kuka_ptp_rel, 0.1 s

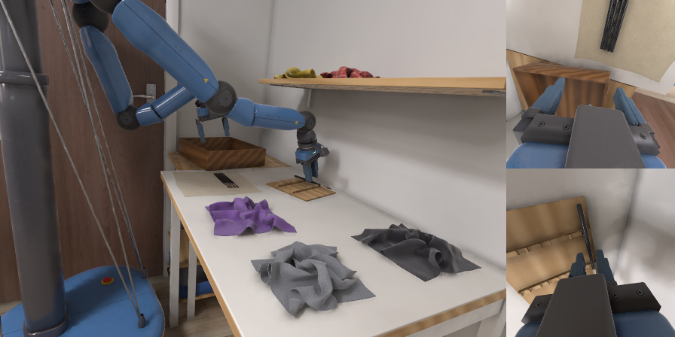R joints 7 45 41 6 -65 -106, 753 -278 44, 37 5 -93, 92 11 37, 24. L joints -27 14 114 -5 -114 -74, 489 29 148, 25 -4 -97, -96 14 -26, 94. Torso joints 629. Base. Camera -46 -1047 336, 55 80 -25, 83 -54 8

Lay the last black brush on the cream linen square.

R: PTP_REL {A1 -0.05, A2 0.45, A3 -1.44, A4 0.04, A5 1.00, A6 -0.07}
